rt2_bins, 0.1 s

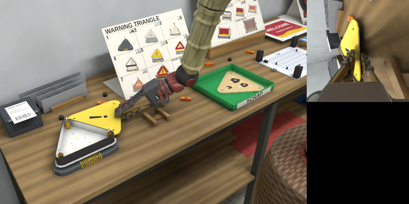R 683 221 35, 44 72 -53, -28 -45 -85, 18. Base. Camera -140 688 709, 67 -50 -55, -60 -80 -1

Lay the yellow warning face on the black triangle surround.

0 128 128 134 133 125 128 220 128 128 128
